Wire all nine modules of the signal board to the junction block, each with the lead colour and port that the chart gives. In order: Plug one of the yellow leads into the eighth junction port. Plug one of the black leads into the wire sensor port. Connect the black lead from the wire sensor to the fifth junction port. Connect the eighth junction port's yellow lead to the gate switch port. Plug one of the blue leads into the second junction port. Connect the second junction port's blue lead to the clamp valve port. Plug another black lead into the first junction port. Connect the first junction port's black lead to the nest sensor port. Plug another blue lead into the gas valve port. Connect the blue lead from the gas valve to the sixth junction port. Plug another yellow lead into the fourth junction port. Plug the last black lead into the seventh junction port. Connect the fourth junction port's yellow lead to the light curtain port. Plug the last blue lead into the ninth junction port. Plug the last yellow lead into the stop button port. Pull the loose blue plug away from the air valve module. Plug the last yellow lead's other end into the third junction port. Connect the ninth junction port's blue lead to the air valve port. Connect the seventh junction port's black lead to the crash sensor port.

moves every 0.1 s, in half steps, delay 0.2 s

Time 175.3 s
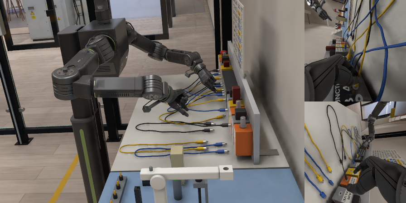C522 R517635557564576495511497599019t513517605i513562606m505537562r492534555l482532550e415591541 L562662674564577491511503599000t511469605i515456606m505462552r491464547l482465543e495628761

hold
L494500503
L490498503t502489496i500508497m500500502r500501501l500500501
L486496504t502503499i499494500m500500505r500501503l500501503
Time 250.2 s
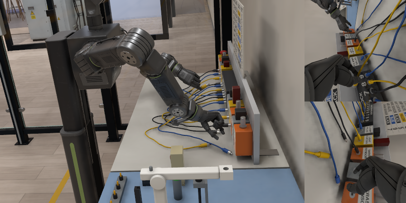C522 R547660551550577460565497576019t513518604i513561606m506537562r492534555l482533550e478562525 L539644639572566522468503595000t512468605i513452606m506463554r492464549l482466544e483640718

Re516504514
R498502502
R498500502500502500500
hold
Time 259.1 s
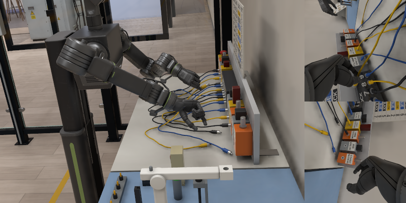C522 R526636525546567441581496558019t513518604i513561606m506537562r492534555l482533550e434564507 L539644638572566522468503595000t512468605i513452606m506463554r492464549l482466544e483640718

R532544599514472514500e514676512
R540530618513462511500
R540514620511460505500
R532504603508466501500
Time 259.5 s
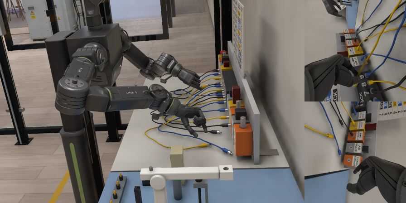C522 R527644531541573445580499559019t513518604i513561606m506537562r492534555l482533550e428593504 L539644638572566522468503595000t512468605i513452606m506463554r492464549l482466544e483640718

R520498570504476500500
R508496537502486500500
hold
hold
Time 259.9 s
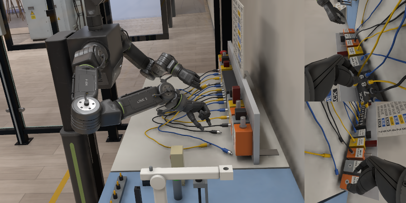C522 R533646549549577458568497574019t513518604i513561606m506537562r492534555l482533550e435609508 L539644639572566522468503595000t512468605i513452606m506463554r492464549l482466544e483640718

hold
hold
R510510503
R523522503502498502500
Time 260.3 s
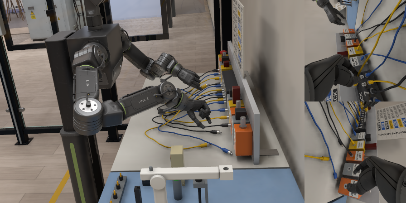C522 R534646550550577460565497576019t513518604i513561606m506537562r492534555l482533550e436609509 L539644638572566522468503595000t511468605i513452606m506463554r492464549l482466544e483640718

R539540505504496504500
R551552506505496505500
R553562508507496507500
R549566506505496505500
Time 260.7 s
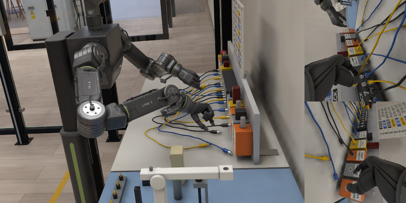C522 R538650550549578461565497576019t513518604i513561606m506537562r492534555l482533550e438613510 L539644639572566522468503595000t511468605i513452606m506463554r492464549l482466544e483640718

R537558504
R523546503
R510530501
R502518502
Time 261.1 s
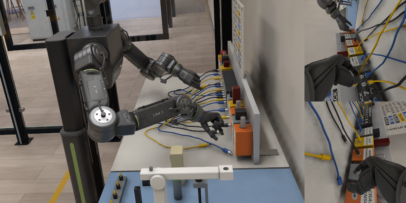C522 R546661551548580464563497578019t513518604i513561606m506537562r492534555l482533550e445620515 L539644638572566522468503595000t511468605i513452606m506463554r492464549l482466544e483640718

hold
hold
hold
hold
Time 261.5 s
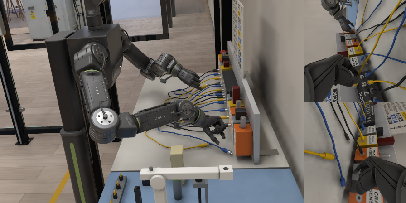C522 R547664551548580464563497578019t513518604i513561606m506537562r492534555l482533550e446623516 L539644639572566522468503595000t511468605i513452606m506463554r492464549l482466544e483640718

hold
hold
R500496502
hold
hold
R498498502
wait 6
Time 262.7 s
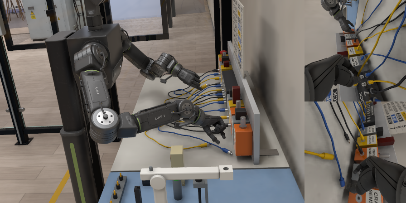C522 R547664551548580464563497578019t513518604i513561606m506537562r492534555l482533550e446623517 L539644639572566522468503595000t511467605i513452606m506463554r492464549l482466544e483640718

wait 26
R498512502t500504500i500494500
R500526502t500505500
R502540502i500493500
R502544502t500504500i500493500
R502544502t499504500i500493500
R500538502t500504500i501493500
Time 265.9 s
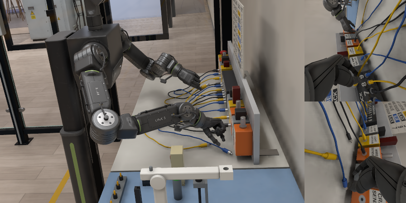C522 R548667551548580464563497578012t513522604i513556606m506537562r492534555l482533550e446624517 L539644639572566522468503595000t511467605i513452606m506463554r492464549l482466544e483640718

R498526500t500504500i501493500
Rt500504500i501493499
Rt500504500i501494499
Rt500505500
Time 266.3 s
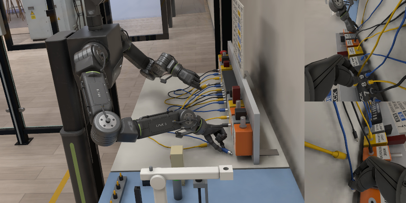C522 R548674551548580464563497578004t513526604i513548606m506537562r492534555l482533550e446627519 L539644639572566522468503595000t511467605i513452606m506463554r492464549l482466544e483640718

Rt500505500
Rt500501500i500497499
Rt501506498i501493497r500500499
Rt500507498i501491497m500500497r500500498l501500498
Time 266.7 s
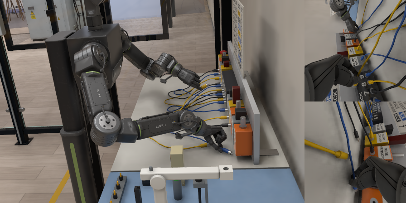C522 R548675551548580464563497578000t513530605i514543606m506537562r492534555l482533550e446627519 L539644639572566522468503595000t511467605i513452606m506463554r492464549l482466544e483640718

hold
Rr500500497
Rt500506498m500500497l500500498
Ri501494498r500500498l500500498
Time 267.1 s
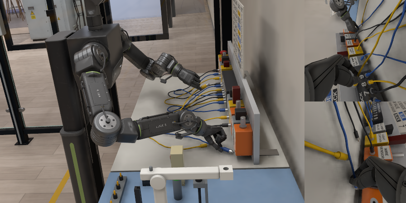C522 R548675551548580464563497578000t513532604i515539604m506537560r492534554l482533549e446627519 L539644639572566522468503595000t511467605i513452606m506463554r492464549l482466544e483640718

R494492503t500507498m500500497r500500498
R486482502l500501498
R476470499r500501498
R465466494500496498500
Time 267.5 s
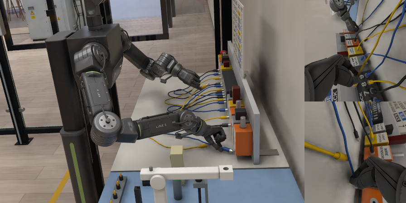C522 R548675551548580464563497578000t513533604i515539604m506537557r492534551l482533546e446627519 L539644639572566522468503595000t511467605i513452606m506463554r492464549l482466544e483640718

R454468487498490496500
R443474479495484495500i501494497
R434482474495480495500t501508498i502492497m500500499r499501499l500501499
R428490472495480495500t501509497i502491496
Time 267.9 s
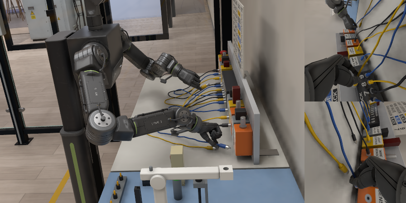C522 R543670550549580465562497579000t513533604i515539604m506537556r492534550l482534545e442623516 L539644639572566522468503595000t511467605i513452606m506463554r492464549l482466544e483640718

R424498475497484494500t501510497i501490496m500501498r500501498l500501499
R425504481t501512496i499489495l500500499
R426512485t501513495i498489494l500500499
R430518490t503513495i500488494m500500499r500501499
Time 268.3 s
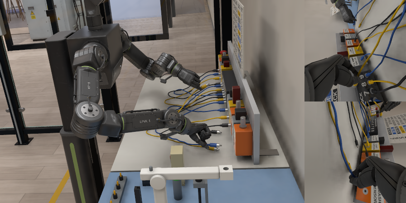C522 R533668546555577468553497585000t512534604i519537604m506537555r491535549l482535544e433612509 L539644638572566522468503595000t511467605i513452606m506463554r492464549l482466544e483640718

R439526495
R456534499i502488494
R470532502t506510497i502490495
Rt505506498i501494497
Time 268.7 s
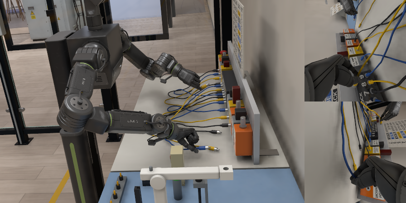C522 R522670544557576469551496586000t508535603i515538604m506538553r492536547l482535543e426605507 L539644638572566522468503595000t511467605i513452606m506463554r492464549l482466544e483640718

R492508501t505505499i501495498m500500501
R496502500r500499501l500500501
Rm500500502
Rr500499502
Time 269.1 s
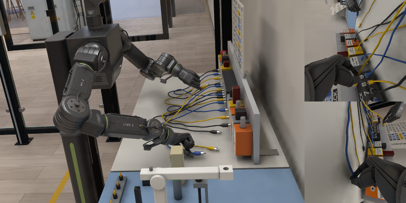C522 R518675544557576469551496586000t508534604i515537603m506538553r492536547l482535543e423606508 L539644638572566522468503595000t511467605i513452606m506463554r492464549l482466544e483640718

hold
hold
Ri500496498m500499501l501499501
Rt504499500i499504501m500499503r500500502l500500501
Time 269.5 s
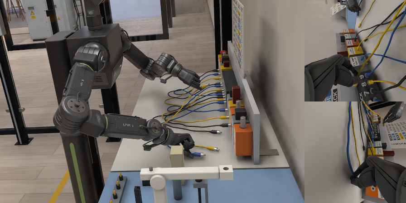C522 R518675543556577469551496586000t509534604i515538604m506538555r492535549l481535544e423606508 L539644638572566522468503595000t511467605i513452606m506463554r492464549l482466544e483640718

Rt504489501i498519503m499500505l501498503
Rt504485501i498522502m499500505r500499505l500499502
Rt502487500i498519500m500500505l501498503
Ri499510499r500499504
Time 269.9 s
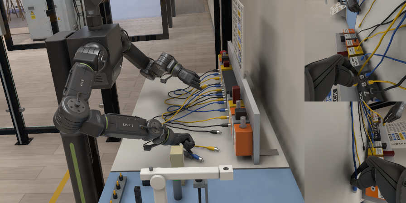C522 R518675543556577469551496586001t511528605i514547606m505537559r492535551l482533546e423606508 L539644638572566522468503595000t511467605i513452606m506463554r492464549l482466544e483640718

Rt501496500l500499502
Rl500500501
Rt500499500
Rl500501501
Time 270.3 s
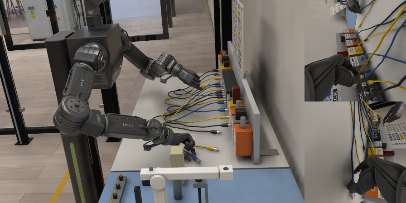C522 R518675543556577469551496586018t512518605i512561605m506537562r492534555l482532549e423606508 L539644638572566522468503595000t511467605i513452606m506463554r492464549l482466544e483640718

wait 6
R498492502
R498472502
R505452505500498500500
R516438516498494500500
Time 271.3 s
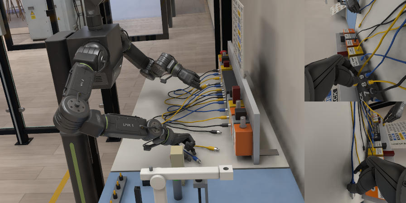C522 R518675543556577469551496586019t512517605i512561605m506537563r492534556l482533550e423606508 L539644638572566522468503595000t511467605i513452606m506463554r492464549l482466544e483640718

R534440532500490500500
R554458552500486500500
R566480565500482500500
R564496567500480500500
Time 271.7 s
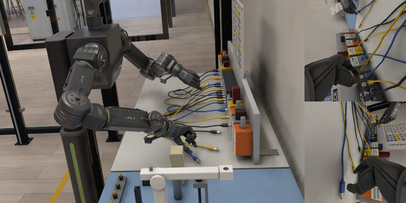C522 R520667545557577470549497587019t512517605i512561605m506537563r492534556l482533550e426601506 L539644638572566522468503595000t511467605i513452606m506463554r492464549l482466544e483640718

R553500558500482500500
R533500538
R517498524500494500500
R505498511
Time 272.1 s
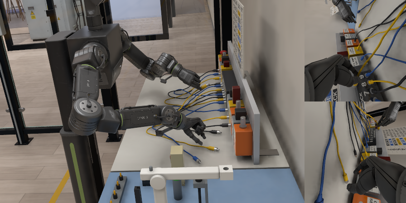C522 R531665555559577476541497591019t512517605i512561605m506537563r492534556l482533550e435610509 L539644638572566522468503595000t511467605i513452606m506463554r492464549l482466544e483640718

hold
hold
R502512504500498498500t500501500i500499500
R505526505500496498500t500505500i500495500
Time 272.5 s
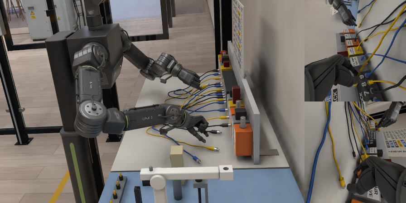C522 R533665558560577477538497592019t512517605i512561605m506537563r492534556l482533550e437613510 L539644639572566522468503595000t511467605i513452606m506463554r492464549l482466544e483640718

R505538505
R504542504500496500500t500505500i500495500
R502542502t500505500i500495500
R500538504i500495500
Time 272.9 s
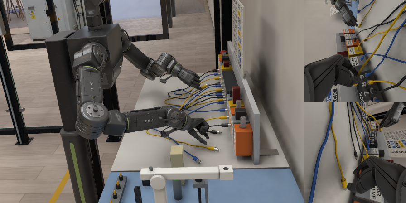C522 R534668558561576479537497593014t512521605i513558605m506537563r492534556l482533550e438614511 L539644639572566522468503595000t511467605i513452606m506463554r492464549l482466544e483640718

R498526502t500504500i500495500
Rt500505500i500495500
Rt500505500i500495500
Rt501505500i501495500
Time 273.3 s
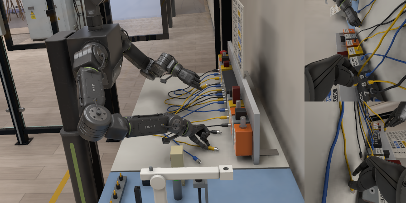C522 R535675559561577479536497593006t512526605i513552605m506537563r492534556l482533550e439617512 L539644639572566522468503595000t511467605i513452606m506463554r492464549l482466544e483640718

Rt501505500i501494500
R498500502t501505500i501494500
Rt501502499i501495499
Rt501509497i501491497m500500499r500500499
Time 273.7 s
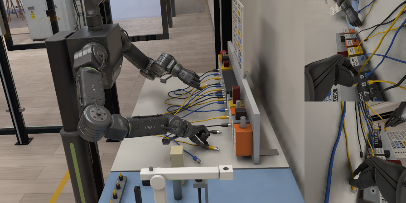C522 R535675559561577479536497593000t512530605i513548606m506537563r492534556l482533550e439618512 L539644639572566522468503595000t511467605i513452606m506463554r492464549l482466544e483640718

Rt502515495i503485494m500500497r500500497l500500498
Rt502518494i503483493l501500498
R498494502500500498500m500500497 L499496510
R496478502m500500497r500500498l501501498 L504488530
